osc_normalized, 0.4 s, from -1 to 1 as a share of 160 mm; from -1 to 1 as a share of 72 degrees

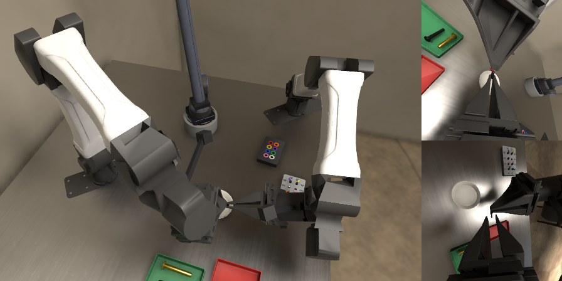R 319 -93 120, 12 50 -86, 56 68 47, 16. L 323 -66 96, -58 -66 -48, -81 41 43, 5. Camera 588 -235 663, -59 27 -76, 42 91 0

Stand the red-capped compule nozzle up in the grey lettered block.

[0.008, 0.043, -0.051, 0.012, -0.010, -0.004, 0.58, 0.000, 0.000, 0.000, 0.000, 0.000, 0.000, 0.95]
